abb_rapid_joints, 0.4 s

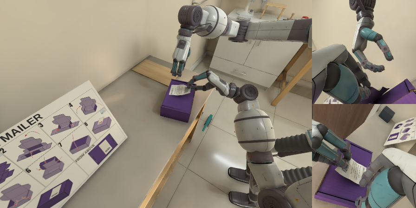R joints 89 42 -52 103 84 -86 -26, 699 -130 955, -3 -16 -99, 20 97 -16, 24, tips 22 35 153, 30 80 154, 6 81 154. L joints 43 15 -59 124 -66 -72 60, 626 -64 924, 86 12 -49, -50 3 -87, 0, tips 21 -49 152, 30 -64 154, 7 -64 154. Torso joints 417. Base. Camera 640 544 1416, 18 -65 -74, -96 -29 2
T_ROB_R: MoveAbsJ [88.9,42.2,-51.8,103.4,84.1,-85.5,-26.3], vmax, fine, tool0;
T_ROB_R: g_MoveTo 24.4;
T_ROB_R: Set_thumb [21.7,35.5,153.1];
T_ROB_R: Set_index [30.0,80.1,154.2];
T_ROB_R: Set_middle [5.7,80.5,154.1];
T_ROB_L: MoveAbsJ [43.5,15.5,-58.8,124.0,-66.2,-71.6,59.6], vmax, fine, tool0;
T_ROB_L: g_MoveTo 0.0;
T_ROB_L: Set_thumb [21.3,-48.7,152.2];
T_ROB_L: Set_index [29.7,-64.1,153.9];
T_ROB_L: Set_middle [6.5,-64.1,153.6];
Set_torso [416.6];
Set_base [0.0,0.0,0.0];

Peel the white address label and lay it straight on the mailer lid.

T_ROB_R: MoveAbsJ [88.8,42.2,-51.9,103.3,84.1,-85.5,-26.3], vmax, fine, tool0;
T_ROB_R: g_MoveTo 24.1;
T_ROB_R: Set_thumb [21.8,34.8,153.2];
T_ROB_R: Set_index [30.0,79.8,154.4];
T_ROB_R: Set_middle [5.8,80.1,154.1];
T_ROB_L: MoveAbsJ [42.7,16.0,-59.2,122.5,-67.4,-71.0,61.9], vmax, fine, tool0;
T_ROB_L: Set_thumb [23.3,-55.3,150.1];
T_ROB_L: Set_index [29.3,-58.9,151.9];
T_ROB_L: Set_middle [5.8,-62.4,152.6];
Set_base [0.0,0.1,0.0];
